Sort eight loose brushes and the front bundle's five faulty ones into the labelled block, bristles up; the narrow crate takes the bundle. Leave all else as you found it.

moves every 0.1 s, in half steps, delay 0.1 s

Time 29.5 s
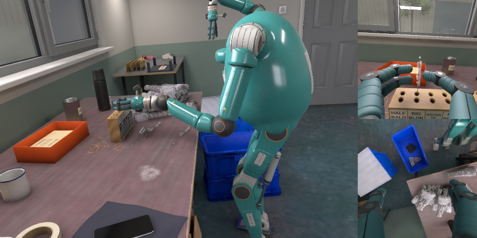C520 R548533701500600500468500405126t500425646i512574647m488574647e616505705 L416587553401496510510501599017t500518629i512483631m488484631e534606504

L549498503496504498500e529504477
L542500509488512493500e506492448
L534502512477520486500e480478423
L534506518470526483500e461462410
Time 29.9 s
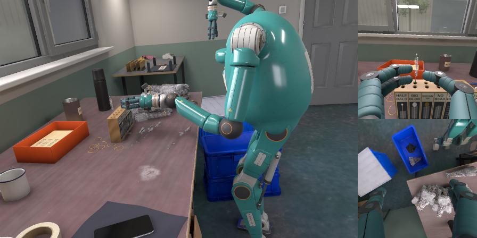C520 R548533701500600500468500405126t500425646i512574647m488574647e616505705 L426587554401501516516506598017t500518629i512483631m488484631e536604494

L536510523466530482500e452452411
L537508526465530481500e443442418
L537512526465530479500
L537512526465532479500
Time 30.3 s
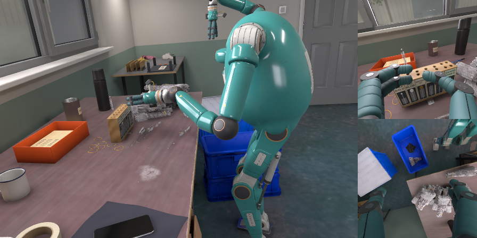C520 R548533701500600500468500405126t500425646i512574647m488574647e616505705 L434590559408521534539526588017t500518629i512483631m488484631e525593477

L536512528467532480500
L533514529465532479500
L532516528465532479500
L531518526465532479500
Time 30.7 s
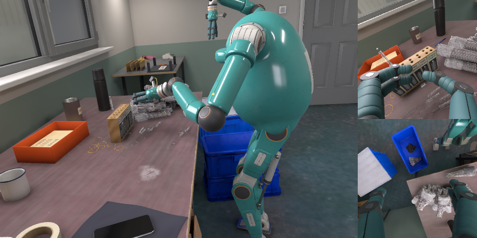C520 R548533701500600500468500405126t500425646i512574647m488574647e616505705 L442594565423544546562539568017t500518629i512483631m488484631e511579470

L531522526466530477500
L528526527464532477500
L525530528462534478500
L523532529462534478500
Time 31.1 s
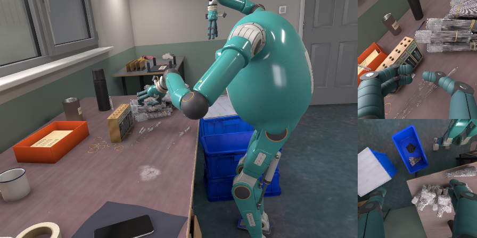C520 R548533701500600500468500405126t500425646i512574647m488574647e616505705 L449599571443568546582541540017t500518629i512483631m488484631e498568473

L523536529461536475500
L522540531459536474500
L520544530461536475500
L518546529461536475500
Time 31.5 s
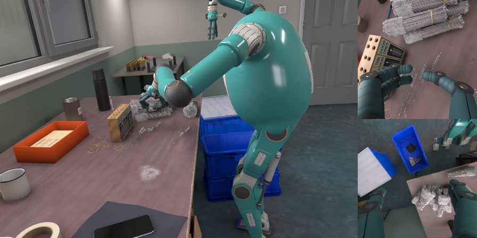C520 R548533701500600500468500405126t500425646i512574647m488574647e616505705 L454608577469588535595532505017t500518629i512483631m488484631e487562486

L519548527460536477500
L517544527462534478500
L514540523466530482500
L510530517476522486500
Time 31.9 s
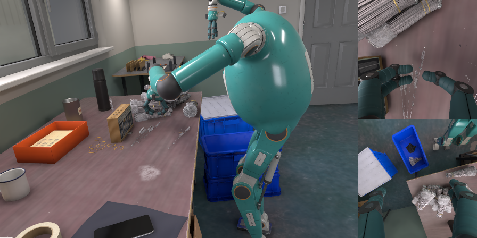C520 R548533701500600500468500405126t500425646i512574647m488574647e616505705 L458618582492599513596511473017t500518629i512483631m488484631e480560504

L508524512482516491500
L505514509488510493500
L504508506493506497500
hold
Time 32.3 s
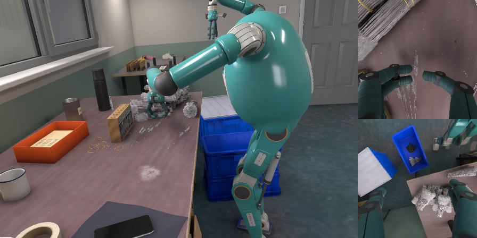C520 R548533701500600500468500405126t500425646i512574647m488574647e616505705 L460623584500600501593500462017t500518629i512483631m488484631e479560512

hold
hold
hold
hold
L497514501500496500500
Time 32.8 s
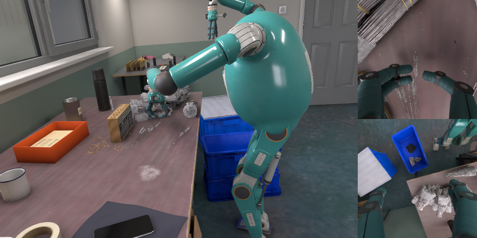C520 R548533701500600500468500405126t500425646i512574647m488574647e616505705 L460623584500600501592501462017t500518629i512483631m488484631e479560512

L495530502500494500500
L495536502501492498500
L493532501500492500500
L496526500
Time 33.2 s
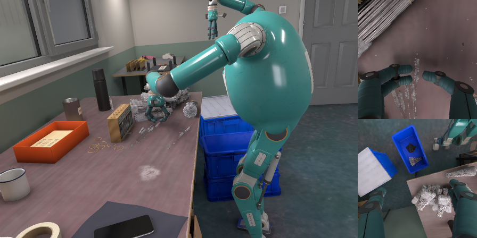C520 R548533701500600500468500405126t500425646i512574647m488574647e616505705 L459629584500600500594500467017t500518629i512483631m488484631e481563513

L499520502
L500518500
L500516500
L500510500
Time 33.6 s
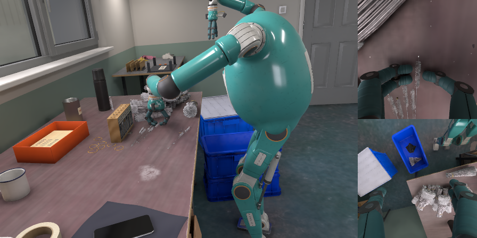C520 R548533701500600500468500405126t500425646i512574647m488574647e616505705 L459633585500600500594500467016t500518629i512483631m488484630e481565514

Lm500499500
hold
Lt500501501
Lt500496501i500504500m500503501
L501504498m500504501
Li500504501
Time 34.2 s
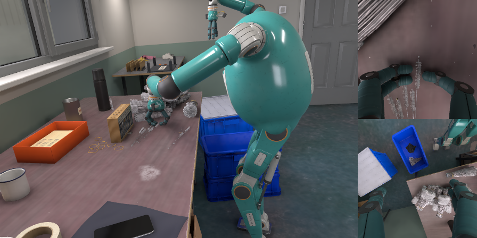C520 R548533701500600500468500405126t500425646i512574647m488574647e616505705 L459633585500600501594501467014t500516629i512485630m488485630e481565514

L499504497t500497501i500504501m500504501
Lt500497501i500505501m500504501
Li500505500m500505500
L501504498t500501500i500501500m500501500
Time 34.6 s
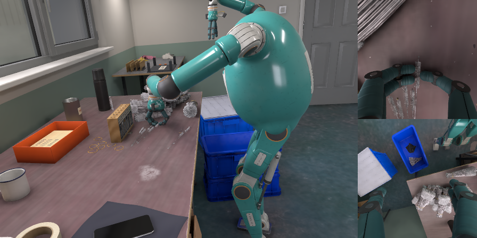C520 R548533701500600500468500405126t500425646i512574647m488574647e616505705 L459633585500600501594501467006t500513630i512489631m488489631e481565514

Lt500499498i500502498m500501498e497494501
Lt500496497i500503497m500503498
Lt500494497i500504498m500504498
L501500498
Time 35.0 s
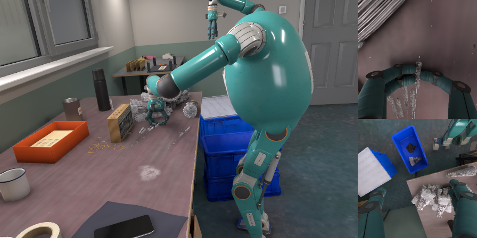C520 R548533701500600500468500405126t500425646i512574647m488574647e616505705 L459633585500600500594500467005t500513628i512490630m488490630e481564514

L501482498i500504499m500504499
L499462497500498500500i500505498m500505498
L496446500506494502500
L494444500512490507500t500495498i500505498
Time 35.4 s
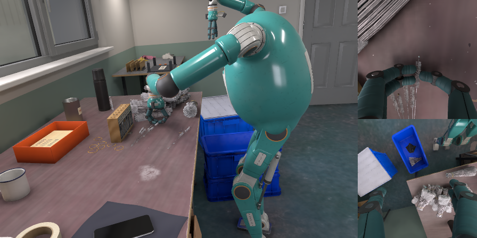C520 R548533701500600500468500405126t500425646i512574647m488574647e616505705 L459628584499600501595501468003t500511629i512491630m488491630e480561512

L489442495523482514500t500494497
L484438496531474519500m500504498
L483432495538468522500m500505498
L481430494542466524500
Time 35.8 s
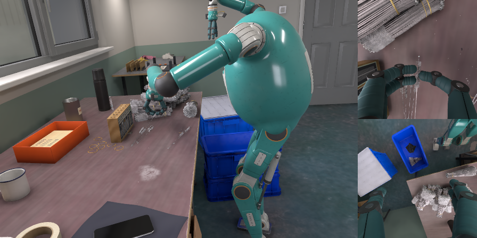C520 R548533701500600500468500405126t500425646i512574647m488574647e616505705 L455614584486597518597517485003t500511629i512491630m488491630e481560499

L480428496541466526500
L480428496541466526500
L480428496541466526500e521510455
L480430496541466526500
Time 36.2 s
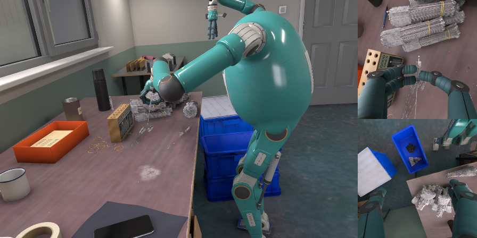C520 R548533701500600500468500405126t500425646i512574647m488574647e616505705 L450598584460583540592536518003t500511629i512491630m488491630e486562487

L481432499541466526500
L480432501542466524500
L480436501542466524500
L479440498541466526500
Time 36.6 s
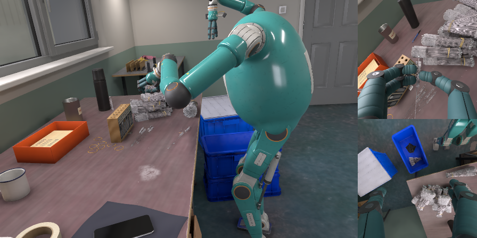C520 R548533701500600500468500405126t500425646i512574647m488574647e616505705 L445582584435559548575541552003t500511629i512491630m488491630e492569485

L478444500541464528500e529554523
L476446501541464528500e529554536
L476450501541466526500e529556545
L474454500541464526500e530558553
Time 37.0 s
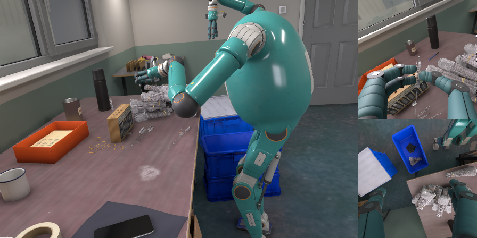C520 R548533701500600500468500405126t500425646i512574647m488574647e616505705 L440569584414530542550533580003t500511629i512491630m488491630e498581492

L473458502541464528500e529552560
L473464502541466528500e530544564
L471474503536470523500
L468482504529476519500
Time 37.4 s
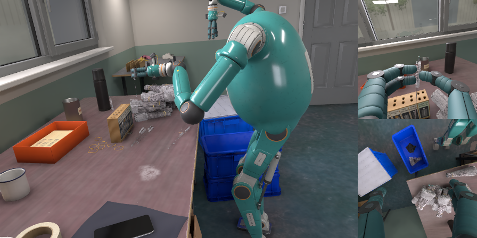C520 R548533701500600500468500405126t500425646i512574647m488574647e616505705 L434560584403502523523512597003t500511629i512491630m488491630e503590505

L468492504520482515500
L472500504513488510500
L484502502507494505500
hold
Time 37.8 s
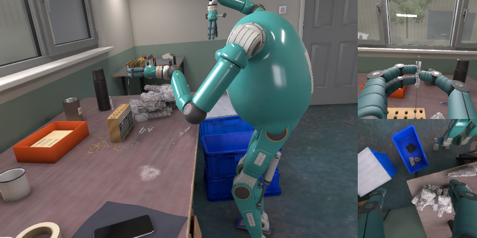C520 R548533701500600500468500405126t500425646i512574647m488574647e616505705 L428559584401490511511500599003t500511629i512491630m488491630e505592512

hold
L500500500500500500500
hold
L500500500
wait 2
L485500500
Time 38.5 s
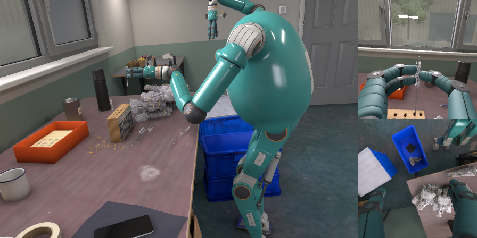C520 R548533701500600500468500405126t500425646i512574647m488574647e616505705 L427559584401490510510500599003t500511629i512491630m488491630e505592512

L471502503501500503500e485490500
L464502504e484488502
L466504503499500502500e496498509
L478504502e510506513
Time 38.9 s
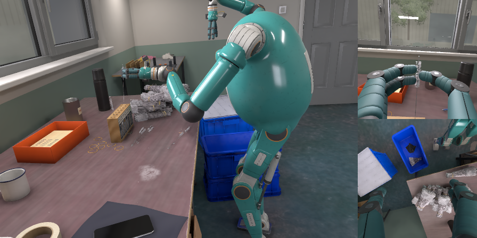C520 R548533701500600500468500405126t500425646i512574647m488574647e616505705 L420559585401488510510500599003t500511629i512491630m488491630e502590513

L491512501e515512511
L497510501
L497512501
L498512499
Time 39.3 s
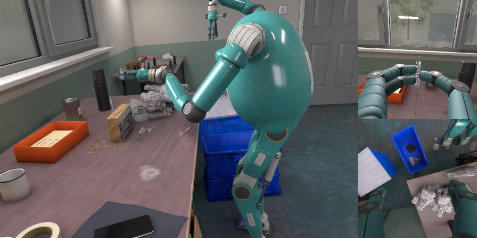C520 R548533701500600500468500405126t500425646i512574647m488574647e616505705 L419561585401488510510500599003t500511629i512491630m488491630e504592515

L500514500
hold
L500502500
hold
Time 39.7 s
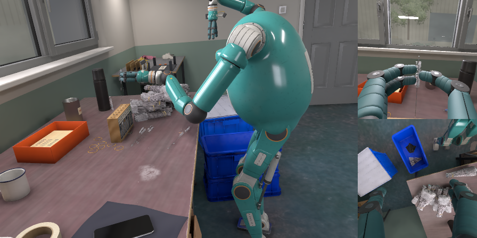C520 R548533701500600500468500405126t500425646i512574647m488574647e616505705 L419563585401488510510500599003t500511629i512491630m488491630e505593514

hold
L497516501e515510506
L496532500501500498500e527520513
L494542500500500496500e524518510
L493544501
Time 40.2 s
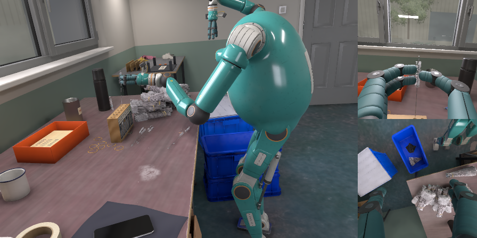C520 R548533701500600500468500405126t500425646i512574647m488574647e616505705 L418569585401490510510500599003t500511629i512491630m488491630e509596516

L493544501499500497500e520512508
L493548501500500496500e529518514
L494548500500500496500e525516513
L496550500500500496500e525514513
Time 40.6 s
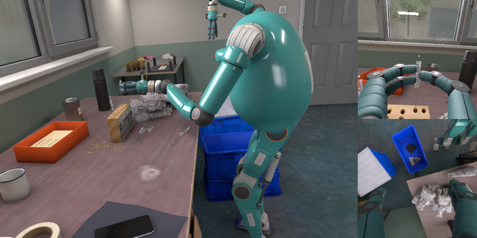C520 R548533701500600500468500405126t500425646i512574647m488574647e616505705 L417579585401492510510500599003t500511629i512491630m488491630e514599518

L496546500e528512516
L497544501500500496500e523510514
L497532501
L500524500t500495497i500503499m500503499
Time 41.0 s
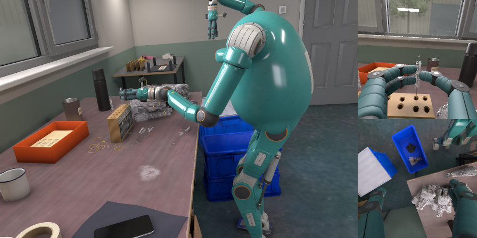C520 R548533701500600500468500405126t500425646i512574647m488574647e616505705 L416588585401495510510500599003t500511629i512491630m488491630e518601521

Lt500498499i500501500m500501500
L504504500t500501500i500499500m500499500
Lt500502500i500498500m500498500
Lt500504500i500496500m500496500
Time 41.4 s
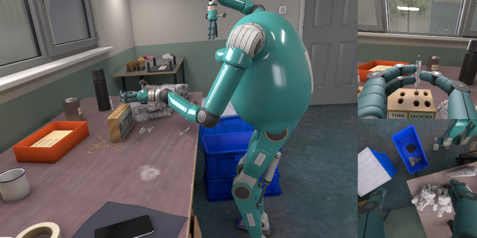C520 R548533701500600500468500405126t500425646i512574647m488574647e616505705 L416589585401495510510500599005t500512629i512490631m488490631e519601521

Lt500505500i500493500m500494500
hold
hold
L519496497m500498500
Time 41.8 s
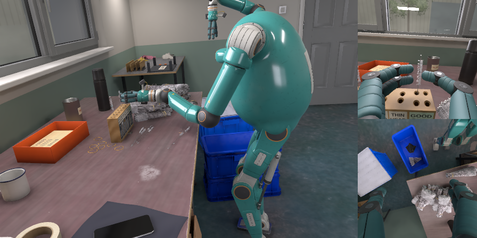C520 R548533701500600500468500405126t500425646i512574647m488574647e616505705 L416589585401495510510500599015t500517629i512484631m488485631e519601521

L539494494
L549498492498502499500
L547500491494504498500t500501500m500499500
L539504488484512491500e513506453
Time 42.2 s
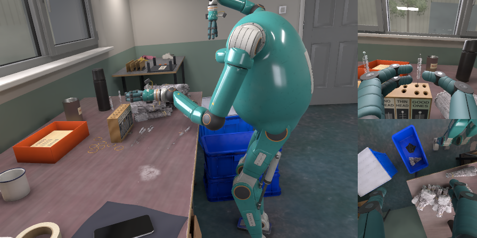C520 R548533701500600500468500405126t500425646i512574647m488574647e616505705 L426588584401496512512502599017t500517629i512483631m488484631e525604517

L531504487476522484500e493494432
L530508484469528481500e480484418
L533510483465530479500e467472413
L535514484464532477500
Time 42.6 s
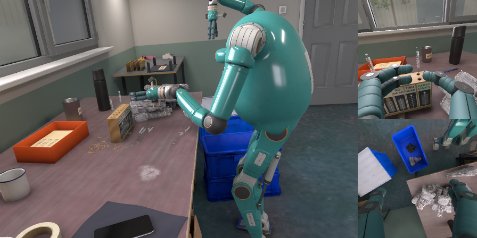C520 R548533701500600500468500405126t500425646i512574647m488574647e616505705 L433591581405514529532520593017t500518629i512483631m488483631e522601500

L532512485464532477500
L532516485462532476500
L530520484462532476500
L527524487464532477500e443430444
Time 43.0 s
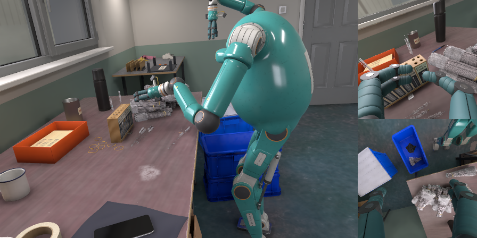C520 R548533701500600500468500405126t500425646i512574647m488574647e616505705 L440595578419540543557535575017t500518629i512483631m488483631e511590485

L524530488464534477500
L522530488461534473500
L519530491459536472500
L514532493458536472500
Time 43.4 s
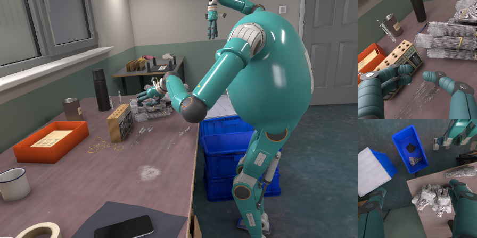C520 R548533701500600500468500405126t500425646i512574647m488574647e616505705 L446602575440566546579540546018t500518629i512483631m488483631e499574478

L514534493458536472500
L513536495458538472500
L511540494458538472500
L510542496458538472500
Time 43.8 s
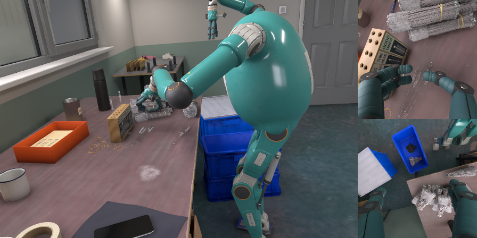C520 R548533701500600500468500405126t500425646i512574647m488574647e616505705 L449610573468589533595530510018t500518629i512483631m488483631e489563482

L510544498458538472500
L510542498461534475500
L508538497463530478500
L507530499471524481500
